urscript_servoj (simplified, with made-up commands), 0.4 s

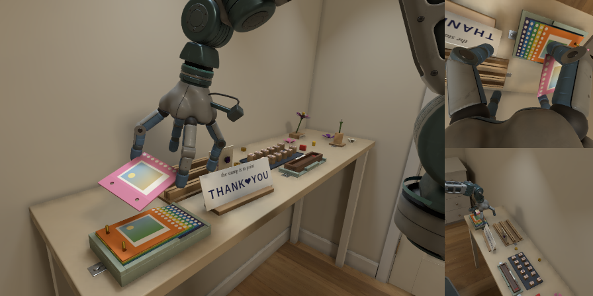R joints -17 21 15 104 -7 48 -45, 648 49 933, 23 6 -97, 66 72 20, 134, tips 0 -74 157, 79 0 157, 0 79 157, -74 0 157. Torso joints 540. Base. Camera 330 420 1106, 48 -83 -29, -86 -51 4
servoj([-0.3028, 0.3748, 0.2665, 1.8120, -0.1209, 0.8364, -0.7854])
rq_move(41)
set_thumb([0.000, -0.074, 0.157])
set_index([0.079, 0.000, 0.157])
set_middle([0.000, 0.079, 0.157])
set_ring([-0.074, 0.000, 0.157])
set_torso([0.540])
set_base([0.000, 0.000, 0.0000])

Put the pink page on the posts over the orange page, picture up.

servoj([-0.3155, 0.3826, 0.3953, 1.7766, -0.1986, 0.9067, -0.5077])
rq_move(65)
set_index([0.037, 0.000, 0.156])
set_middle([0.000, 0.036, 0.156])
